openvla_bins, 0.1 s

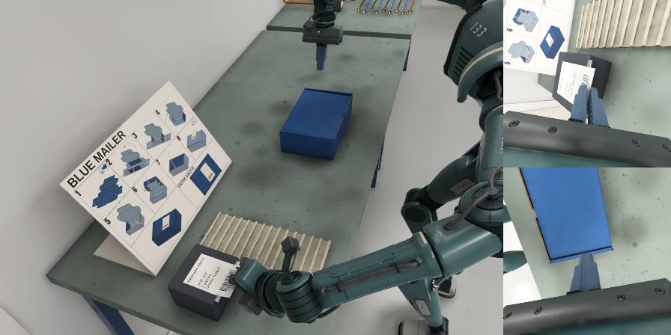R 215 -319 1212, 2 86 52, -91 -20 36, 0. L -28 229 774, -49 14 86, 66 70 26, 5. Base. Camera 773, -11 -74 -67

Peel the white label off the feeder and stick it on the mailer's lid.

128 128 128 128 128 128 0 128 128 128 128 128 128 0 128 128 128
